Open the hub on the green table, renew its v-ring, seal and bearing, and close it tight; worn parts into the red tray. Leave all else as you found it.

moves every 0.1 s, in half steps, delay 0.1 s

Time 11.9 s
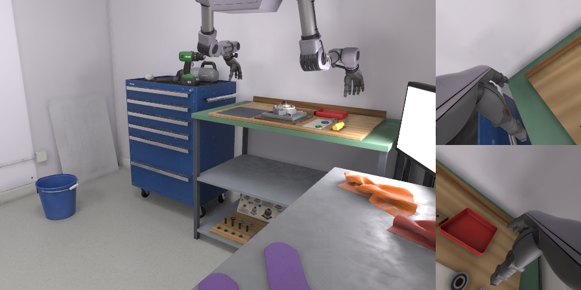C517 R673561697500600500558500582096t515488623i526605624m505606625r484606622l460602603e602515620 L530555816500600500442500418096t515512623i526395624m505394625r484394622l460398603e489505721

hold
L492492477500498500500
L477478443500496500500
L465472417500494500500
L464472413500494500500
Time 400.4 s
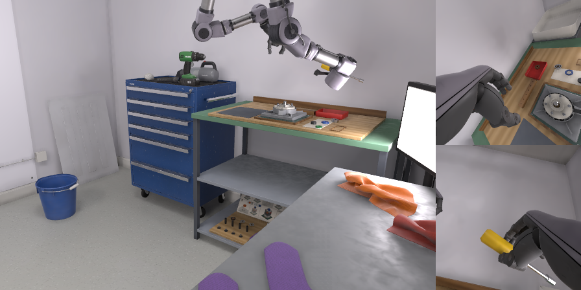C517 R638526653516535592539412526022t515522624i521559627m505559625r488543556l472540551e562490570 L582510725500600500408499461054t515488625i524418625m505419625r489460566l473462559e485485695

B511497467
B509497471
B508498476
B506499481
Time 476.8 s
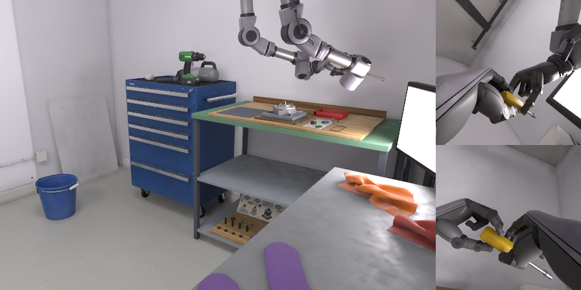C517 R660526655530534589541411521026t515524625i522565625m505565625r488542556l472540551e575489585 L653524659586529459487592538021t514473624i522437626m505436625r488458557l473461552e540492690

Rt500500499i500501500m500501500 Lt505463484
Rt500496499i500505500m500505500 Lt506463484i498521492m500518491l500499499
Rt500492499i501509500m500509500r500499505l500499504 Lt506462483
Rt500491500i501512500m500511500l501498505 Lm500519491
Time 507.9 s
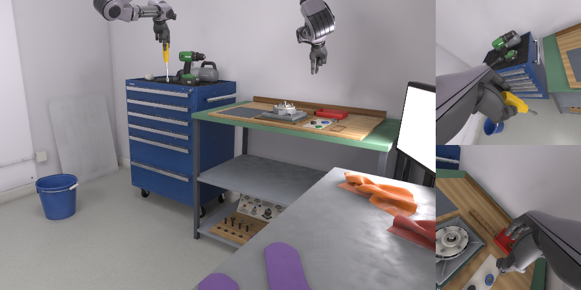C517 R623534692500600500537500593052t515513625i524580625m505580625r489540566l473538559e597482589 L434509716500600500497500400020t516473624i522437625m505438625r488457556l472460550e392466620

R500552500e494546502 L500552500e514556493
R500548500e496544502 L500546500e508548496
R500546500e496544502 L500544500e504546498
R500542502e498542500 L500542500t505462483i498524490m500515493e502544500
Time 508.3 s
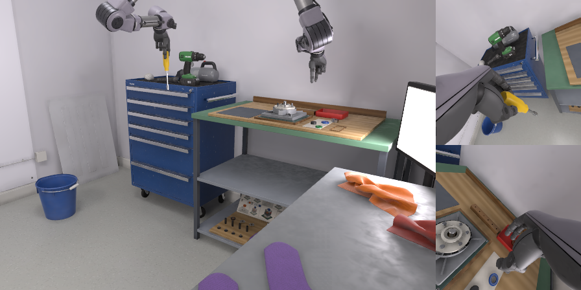C517 R623544691500600500537500593052t515513625i524580625m505580625r489540566l473538559e596491589 L434519716500600500497500400020t516473624i522437625m505438625r488457556l472460550e394476619

R500542500e500544500 L500542500e500544500
R500540500e502542500 L500538500e496540502
R500542500e500542500 L500540500e498540502
R500542500e500542500 L500542500e498542500
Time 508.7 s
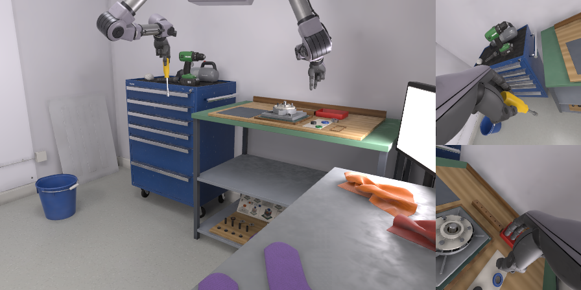C517 R623553692500600500537500593052t515513625i524580625m505580625r489540566l473538559e596500589 L434528716500600500497500400020t515472624i522437625m505437625r488457556l472460550e394486619

R500542500e500542500 L500542500e500542500
R500540500e500542500 L500540500e498540502
R500532500e506538498 L500532500e488532507
R500518500e508528496 L500518500e481518509
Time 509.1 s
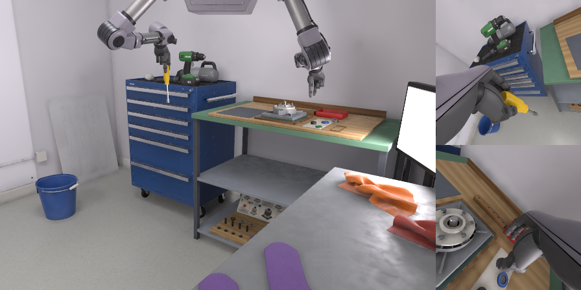C517 R623562692500600500537500593052t515513625i524580625m505580625r489540566l473538559e596509589 L434537716500600500497500400020t515472624i522437625m505437625r488457556l472460550e394494619

hold
hold
R500502500
hold
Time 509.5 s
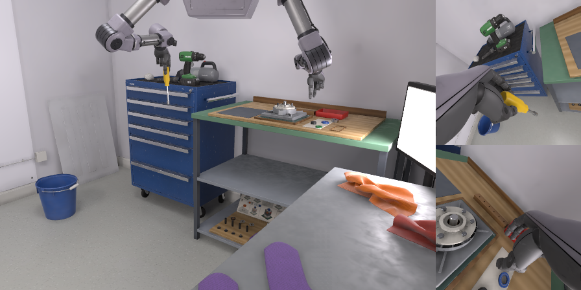C517 R623563692500600500537500593052t515513625i524580625m505580625r489540566l473538559e597513589 L434538716500600500497500400020t515472624i522437625m505437625r488457556l472460550e392497620

hold
R461502520500472500500t500498500i500502500m500503500
R422504538500444500500
R403502548500434500500i500502500
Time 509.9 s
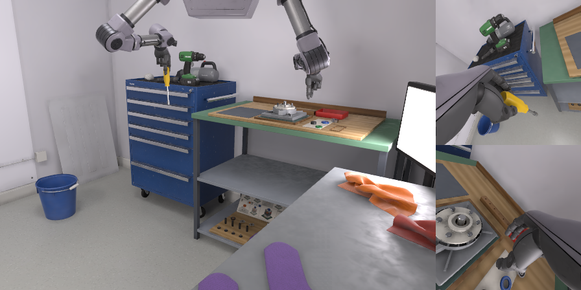C517 R618564694500600500524500597054t515512625i524581625m505581625r489540566l473538559e595514590 L434538716500600500497500400020t515472624i522437625m505437625r488457556l472460550e392496620

R405502547500432500500 L500500502
R409502547500432502500
R413506545500436502500
R442510531500458502500
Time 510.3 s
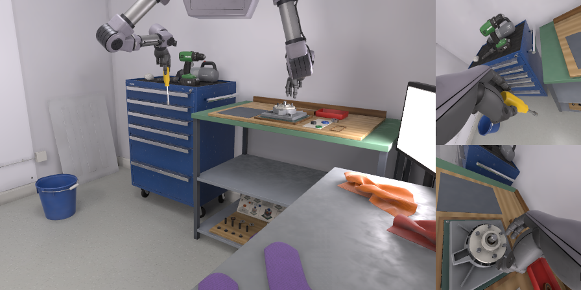C517 R598564704500600500476500597056t515511625i524583625m505583625r489540566l473538559e584521602 L434538716500600500497500400020t515472624i522437625m505437625r488457556l472460550e392497620

R475516511
R496512500
R500506498
hold
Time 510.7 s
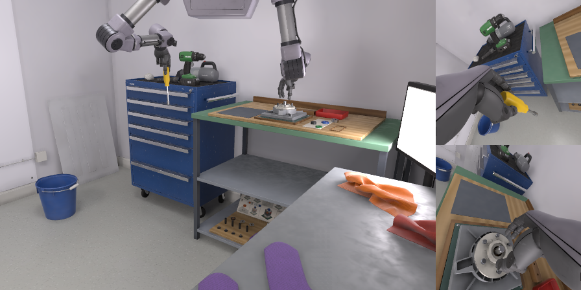C517 R592567706500600500464500593057t515511625i524583625m505583625r489540566l473538559e579523608 L434538716500600500497500400020t515472624i522437625m505437625r488457556l472460550e392497620

hold
R500500500
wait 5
R502500500
hold
hold
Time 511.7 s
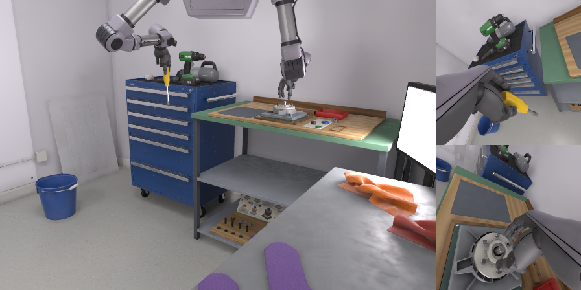C517 R593567706500600500464500593057t515511625i524583625m505583625r489540566l473538559e580523608 L434538716500600500497500400020t515472624i522437625m505437625r488457556l472460550e392497620

hold
R500524498
R500546498
R500544498
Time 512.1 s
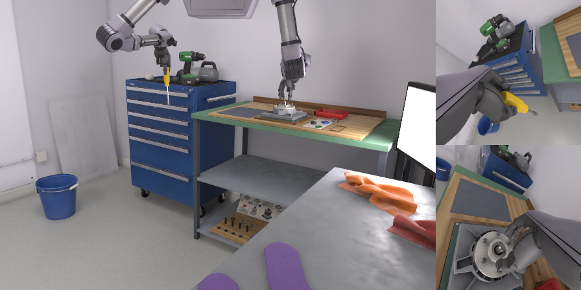C517 R593570706500600499464500593057t515511625i524583625m505583625r489540566l473538559e579523608 L434538716500600500497500400020t515472624i522437625m505437625r488457556l472460550e392497620

R500526500
R502518500
R500516500
hold
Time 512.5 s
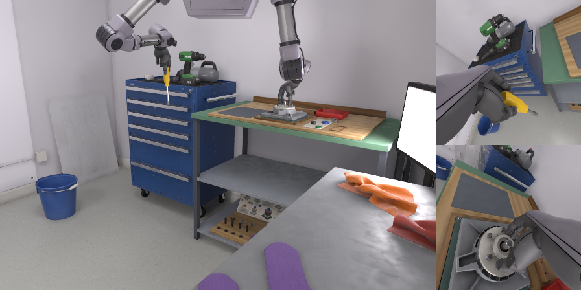C517 R593576706500600500464500593057t515511625i524583625m505583625r489540566l473538559e578524609 L434538716500600500497500400020t515472624i522437625m505437625r488457556l472460550e392497620

R500502500
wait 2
Rt500503500i500496500m500497500
Rt500505500i500495500m500495500
Rt500505500i500495500
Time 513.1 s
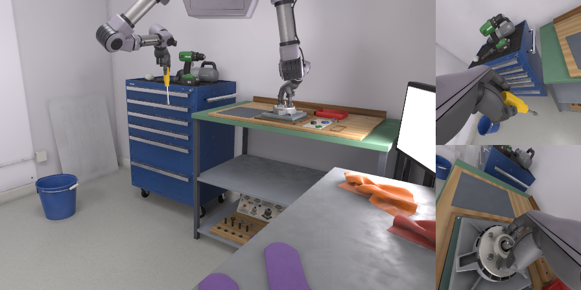C517 R593577706500600500464500593055t515511625i524582625m505582625r489540566l473538559e578524609 L434538716500600500497500400020t515472624i522437625m505437625r488457556l472460550e392497620

Rt500504500i500501500m500495500
Rt500501500i500499500m500499500
Rt501516497i499492499m500493498r500500499l500500499
Rt502531492i499484497m500486496r500500497l500500497
Rt503540487i498479496m500480494
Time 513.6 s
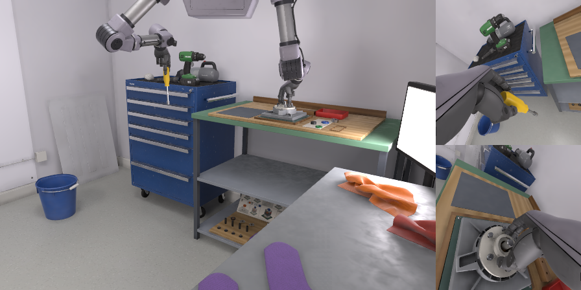C517 R593577706500600500464500593047t515517624i523579625m505578625r489540565l473538559e578524609 L434538716500600500497500400020t515472624i522437625m505437625r488457556l472460550e392497620

Rr500500497l500500498
Rt504539486i498477495m500478493r500500497l500500498
Rl500500498
Ri498478495r500500497l500500498
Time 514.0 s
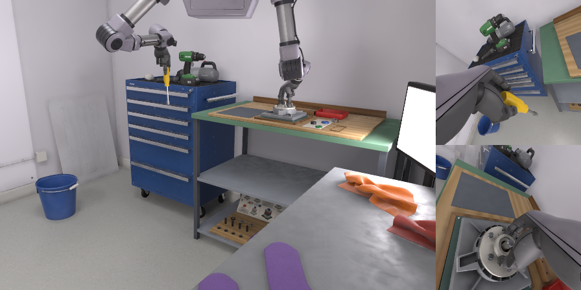C517 R593577706500600500464500593045t515518624i523578625m505578625r489540561l473538555e578524609 L434538716500600500497500400020t515472624i522437625m505437625r488457556l472460550e392497620

hold
R500498500r500501497l500501498
R500494500
R502490500
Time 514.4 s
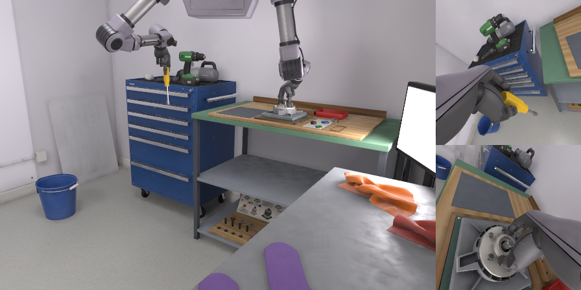C517 R593577706500600500464500593045t515518624i523578625m505578625r488541558l473538553e578524609 L434538716500600500497500400020t515472624i522437625m505437625r488457556l472460550e392497620

R502490500r500501499l500501499
R500490502
R500488500
R502490500r500501499l500501499
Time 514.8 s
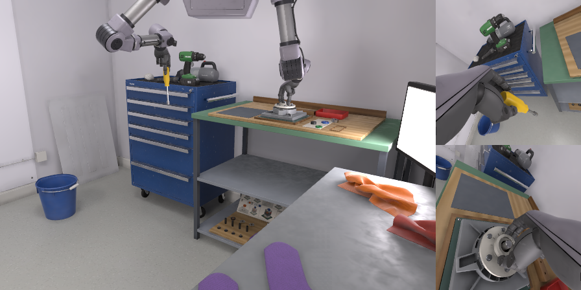C517 R593575706500600500464500593045t515518624i523578625m505578625r488542557l472539552e578524608 L434538716500600500497500400020t515472624i522437625m505437625r488457556l472460550e392497620

R502492500
hold
hold
hold
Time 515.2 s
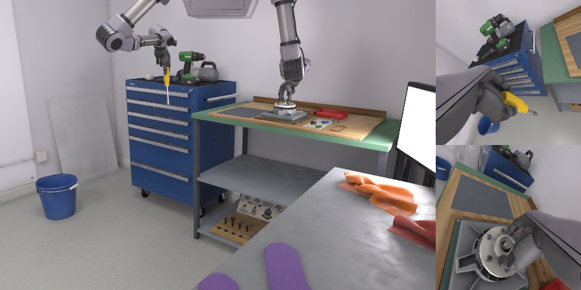C517 R593573706500600500464500593045t515518624i523578625m505578625r488543556l472540551e578523608 L434538716500600500497500400020t515472624i522437625m505437625r488457556l472460550e392497620

hold
hold
hold
hold
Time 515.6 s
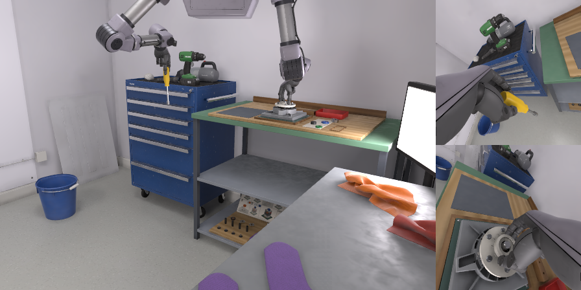C517 R593573706500600500464500593045t515518624i523578625m505578625r488543556l472540551e578523608 L434538716500600500497500400020t515472624i522437625m505437625r488457556l472460550e392497620

hold
hold
R500482500
R500466500
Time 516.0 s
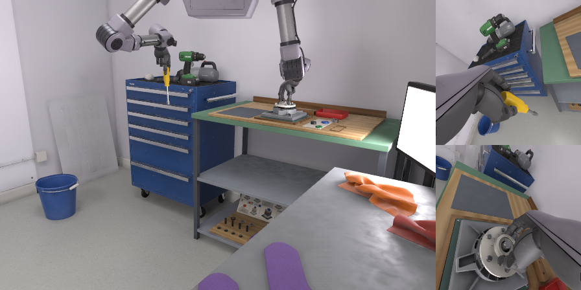C517 R593573706500600500464500593045t515518624i523578625m505578625r488543556l472540551e578523608 L434538716500600500497500400020t515472624i522437625m505437625r488457556l472460550e392497620

R500458502
R500458502
R500456502
R506460498
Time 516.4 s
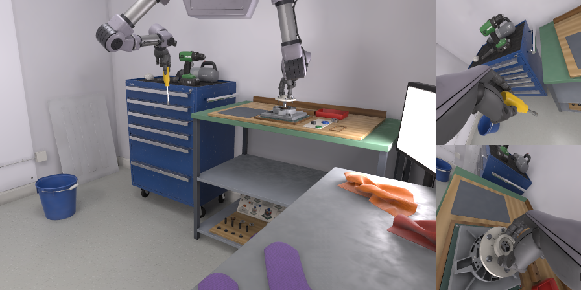C517 R593565706500600500464500593045t514518624i523578625m505578625r488543556l472540551e580523608 L434538716500600500497500400020t515472624i522437625m505437625r488457556l472460550e392497620

R539474486500504500500
R573490476500508500500
R592498469500510500500
R594500469500510500500
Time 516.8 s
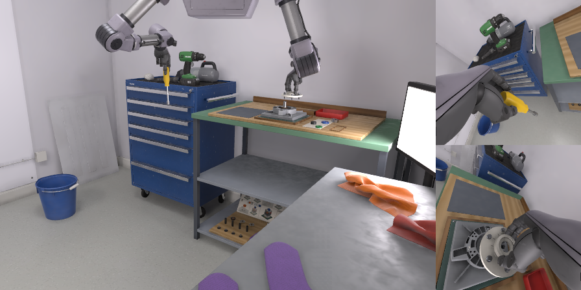C517 R603560703500600500468500595045t514518624i523578625m505578625r488543556l472540551e591519604 L434538716500600500497500400020t515472624i522437625m505437625r488457556l472460550e392497620

R590500469502510500500
R592500469502510500500
R590500469500510500500
R592500469500510500500
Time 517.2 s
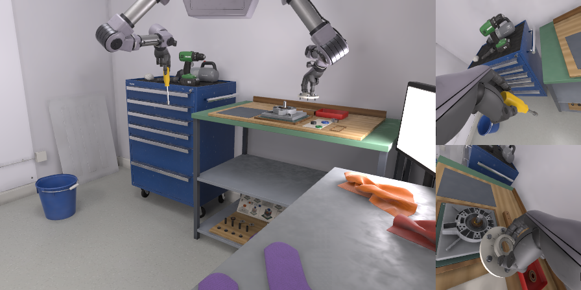C517 R623560696500600500475500597045t514518624i523578625m505578625r488543556l472540551e614505595 L434538716500600500497500400020t515472624i522437625m505437625r488457556l472460550e392497620

R590498469500510500500
R592498469500512498500
R592498471500512498500
R590500471500510500500
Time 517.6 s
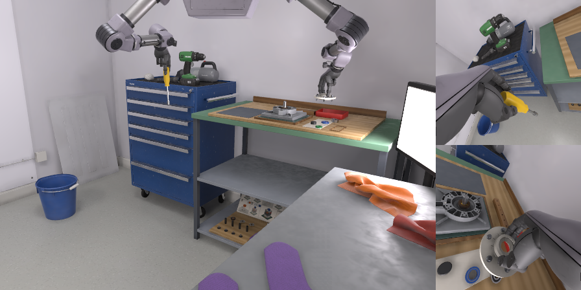C517 R642560690500600500483500599045t514518624i523578625m505578625r488543556l472540551e629488591 L434538716500600500497500400020t515472624i522437625m505437625r488457556l472460550e392497620

R590500469500510500500
R592500469500510498500
R592500469500510498500t506540486
R590500471500510500500
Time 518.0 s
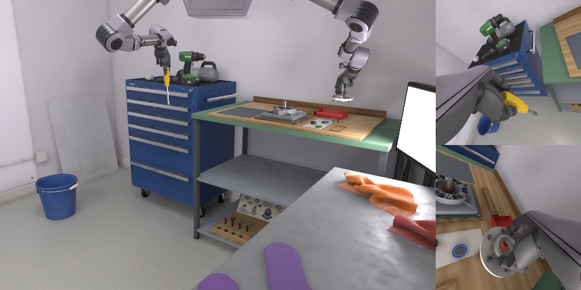C517 R661560683500600500490500599045t514518624i523578625m505578625r488543556l472540551e637475593 L434538716500600500497500400020t515472624i522437625m505437625r488457556l472460550e392497620

R590508471500510500500
R584522471498512500500
R559550479
R533576490500502498500
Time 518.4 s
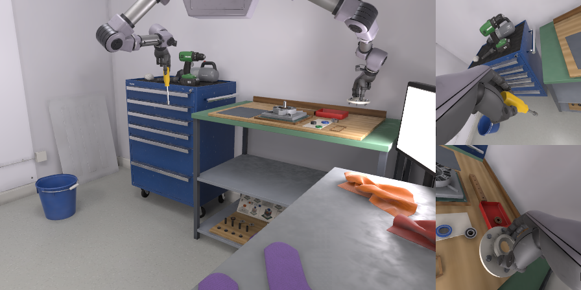C517 R680564677500600500498500600045t516518624i523578625m505578625r488543556l472540551e638475597 L434538716500600500497500400020t515472624i522437625m505437625r488457556l472460550e392497620

R510592497
R502592498
R498566502
R498538502
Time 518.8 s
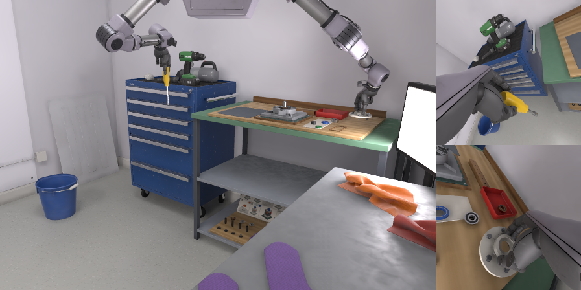C517 R682582676500600501498499600045t516518624i523578625m505578625r488543556l472540551e630492608 L434538716500600500497500400020t515472624i522437625m505437625r488457556l472460550e392497620

R500520500t503540486
R502518500
R500520502
R500518502
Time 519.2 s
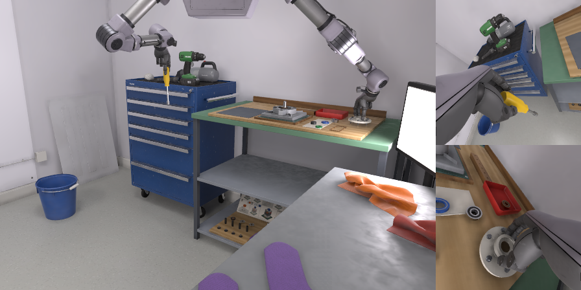C517 R682587676501600500498500600045t515518624i523578625m505578625r488543556l472540551e627496615 L434538716500600500497500400020t515472624i522437625m505437625r488457556l472460550e392497620

R500512500
hold
R500500500
hold
R500500500500500502500t503531491i499484497m500483495
